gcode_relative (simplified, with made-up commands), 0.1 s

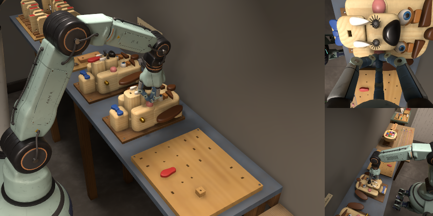R 453 162 126, -3 17 -99, 93 -36 -9, 0, tips 0 -8 146, 7 3 146, -6 4 147. Base. Camera -16 -933 957, 35 73 -59, 91 -42 2

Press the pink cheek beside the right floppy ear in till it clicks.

G91 G1 X-0.2 Y0.2 Z-6.2
